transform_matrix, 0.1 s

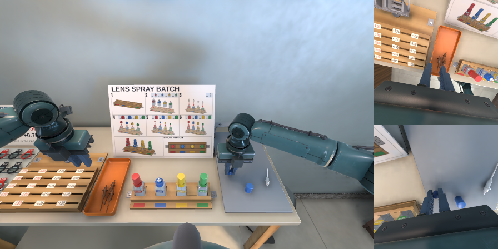R 465 -156 848, -2 0 -100, 2 -100 0, 13. L 417 308 962, 11 0 -99, 2 -100 0, 20. Base. Head 0 40. Camera 114 0 1363, 76 0 -64, 0 -100 0
right matrix: 1.000 0.017 -0.018 0.465 0.017 -1.000 0.000 -0.156 -0.018 0.000 -1.000 0.848; gripper: 0.013
left matrix: 0.994 0.019 0.106 0.417 0.018 -1.000 0.004 0.308 0.107 -0.003 -0.994 0.962; gripper: 0.020
base: 0.000 0.000 0.000
head: 0.001 0.700

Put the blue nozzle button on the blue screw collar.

right matrix: 1.000 0.016 -0.020 0.464 0.016 -1.000 -0.001 -0.153 -0.020 0.001 -1.000 0.900; gripper: 0.007
left matrix: 0.994 0.019 0.107 0.417 0.018 -1.000 0.004 0.308 0.107 -0.002 -0.994 0.962
head: -0.001 0.700
